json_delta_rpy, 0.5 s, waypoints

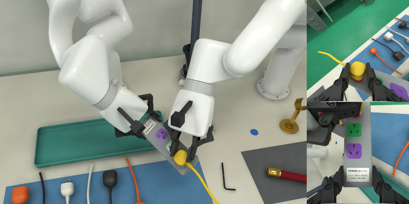R 379 -186 189, 2 66 -75, 48 -66 -57, 59. L 485 -95 219, 66 -25 -71, -50 -85 -15, 36. Camera 889 -179 848, -67 2 -74, 2 100 0

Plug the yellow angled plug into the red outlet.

{"right": {"position": {"x": -0.3, "y": -0.4, "z": 0.5}, "rotation": {"roll": 0.4, "pitch": -0.4, "yaw": -0.3}, "grip": 0.56}, "left": {"position": {"x": 0.1, "y": -1.1, "z": 1.7}, "rotation": {"roll": 0.2, "pitch": -0.3, "yaw": -0.3}, "grip": 0.58}}
